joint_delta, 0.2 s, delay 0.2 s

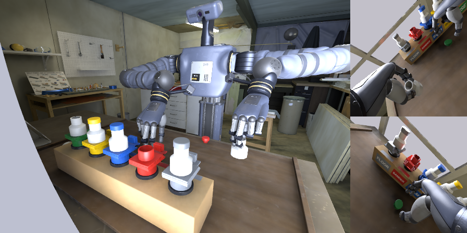R joints 76 12 -84 86 43 -76 67, 599 50 84, 0 0 -100, 99 17 0, 54, tips 15 12 125, 24 81 126, 6 81 126, -10 40 66, -22 39 59. L joints 96 72 -102 118 63 -54 45, 522 292 121, 0 0 -100, -98 18 0, 20, tips 15 -25 124, 25 -60 126, 7 -61 125, -10 -40 60, -21 -40 54. Torso joints 664. Base. Camera 972 344 321, -82 -49 -29, -51 86 0

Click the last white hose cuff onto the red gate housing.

R480492481481478527511501t500500500i500501500m500500500r500500499l500500499 L534312541365555436529485t502475492i497514495m499511495r500499497l500499497 T499 B500500500
